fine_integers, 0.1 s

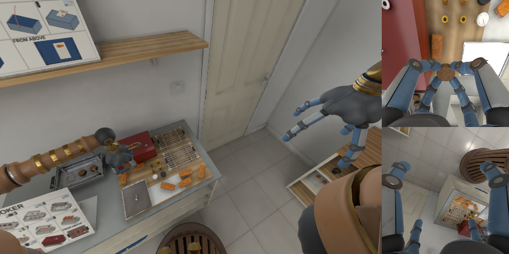R 355 -481 529, 0 0 -100, 0 100 0, 195, tips 0 -110 179, 109 0 179, 0 109 179, -109 0 179. L 532 316 136, 1 0 -100, -42 -91 0, 36, tips 0 29 178, 28 0 178, 0 -26 178, -27 0 178. Base. Camera 112 -11 906, 66 -8 -75, -12 -99 0
35526,-48112,52895,-3,31388,2,19540,0,-10959,17893,10940,2,17898,2,10940,17899,-10940,2,17898,53248,31632,13602,30670,-6794,109,3554,0,2916,17824,2772,33,17828,14,-2597,17845,-2744,17,17791,0,0,0

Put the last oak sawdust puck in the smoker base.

35520,-48036,52921,-3,31395,-6,19540,0,-10955,17894,10935,2,17900,2,10935,17900,-10935,2,17900,53621,37101,14154,30664,-6775,28,2079,0,1609,17184,778,12,16804,10,-611,16848,-862,5,16872,12,-7,-1
